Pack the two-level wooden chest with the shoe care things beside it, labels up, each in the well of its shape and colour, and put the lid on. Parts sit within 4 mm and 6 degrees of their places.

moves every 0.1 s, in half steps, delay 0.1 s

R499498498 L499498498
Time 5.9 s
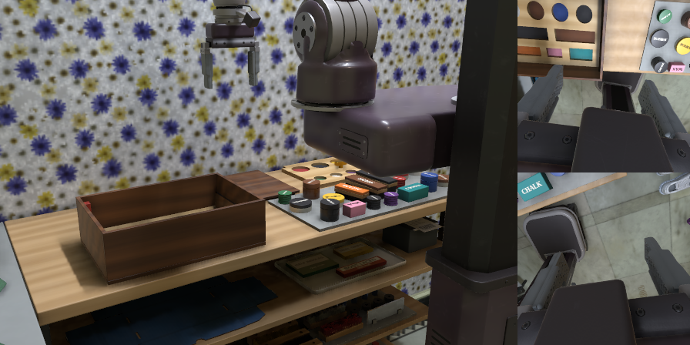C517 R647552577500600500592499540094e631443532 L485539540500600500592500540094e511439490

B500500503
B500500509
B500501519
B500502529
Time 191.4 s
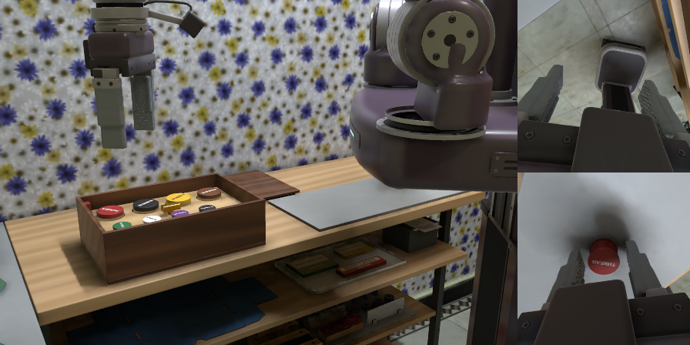C517 R599615600500600500597500475052e589495570 L459539417500600500514500599094e513438413

hold
R500498500500500500469
hold
hold
hold
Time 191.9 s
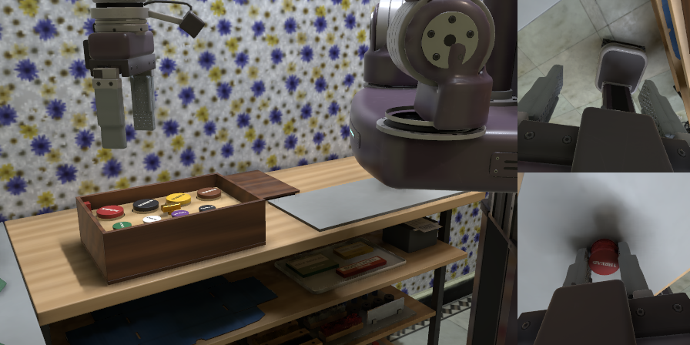C517 R599615600500600500597500475034e589495570 L459539417500600500514500599094e513438413

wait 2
R501478497
R494456494
R474440478500494500500
R452432462500486500500
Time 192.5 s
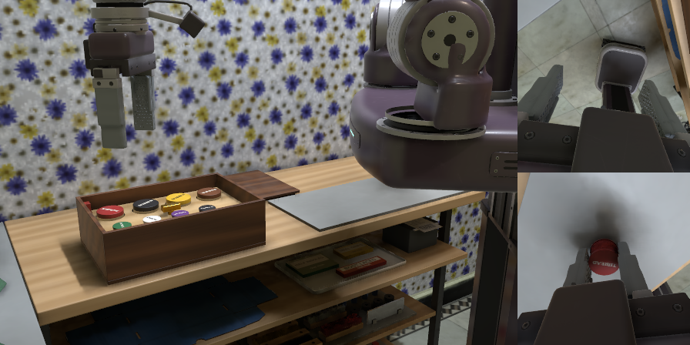C517 R598609599500600501597500475034e587487568 L459539417500600500514500599094e513438413

R429438445498478501500
R413450433498472501500
R405460426498466501500
R402468426498464501500
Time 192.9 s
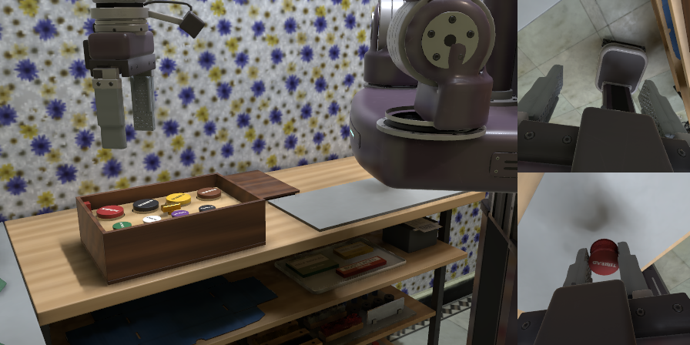C517 R579595585501600501600499497034e575472561 L459539417500600500514500599094e513438413

R402474424498460501500
R402478424498458501500
R402480424498456501500
R402480424496454502500
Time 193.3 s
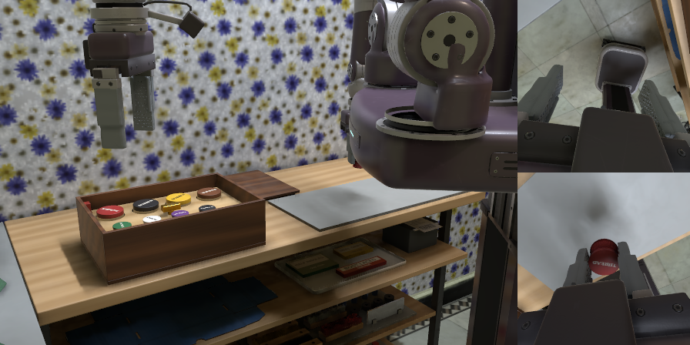C517 R560591571501600501597499523034e559465553 L459539417500600500514500599094e513438413

R401480422497452504500e425478450
R402480424499452503500e427480442
R402480426498452501500e431484435
R401478427498452501500e436484428
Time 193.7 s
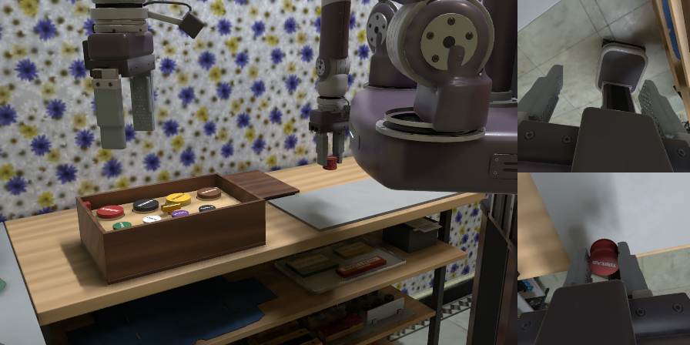C517 R535586553500600501580499559034e543461541 L459539417500600500514500599094e514438413

R402478424498454501500e440486428
R400480425498456501500
R400482425498456501500
R400486425496458502500
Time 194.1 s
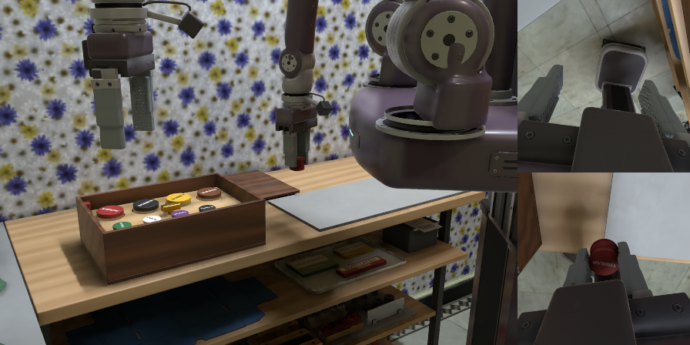C517 R513582537501600502556498583034e530458526 L458539417500600500514500599094e513438413

R401492422496460502500
R402502424496464502500
R409518429496470502500
R422534440499476503500
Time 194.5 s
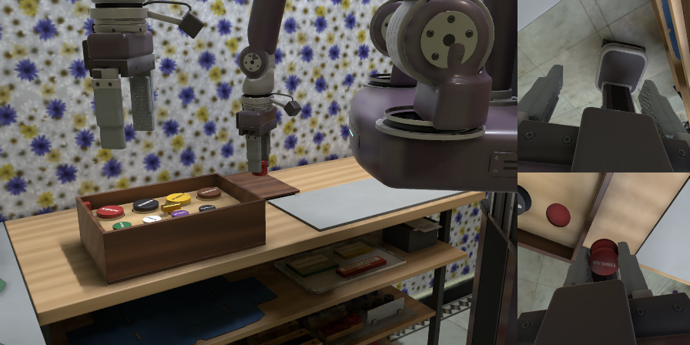C517 R495582523500600501535499594034e519462515 L459539417500600500514500599094e513438413

R448544460499484503500
R473544480
R492526493
hold
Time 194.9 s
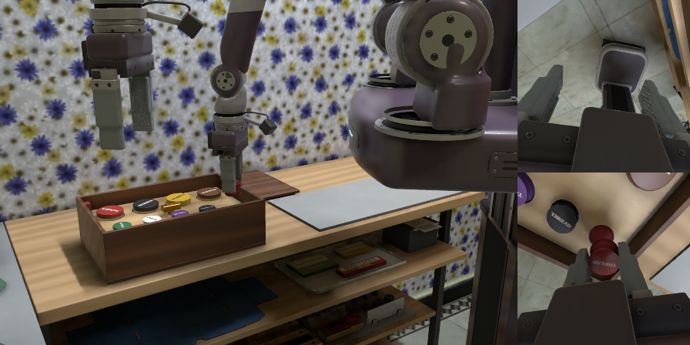C517 R485591516500600501526499597034e512470511 L458539417500600500514500599094e514438413

R502500499
hold
R500500500500498500500
R502510499
